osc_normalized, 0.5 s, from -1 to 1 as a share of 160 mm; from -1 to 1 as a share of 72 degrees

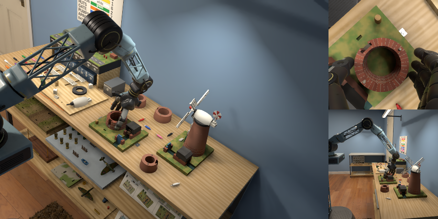R 739 -11 62, -24 28 -93, 72 69 2, 127, tips 0 -76 176, 30 74 178, 0 74 178, -30 74 178. Base. Camera -250 -865 1106, 70 41 -58, 60 -78 18

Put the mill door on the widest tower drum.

[-0.001, 0.043, 0.232, 0.000, 0.000, 0.000, -0.67, 0.000, 0.000, 0.000, 0.000, 0.000, 0.000, 0.000, 0.000, 0.000, 0.000, 0.000, 0.000, 0.000, 0.000, 0.000]
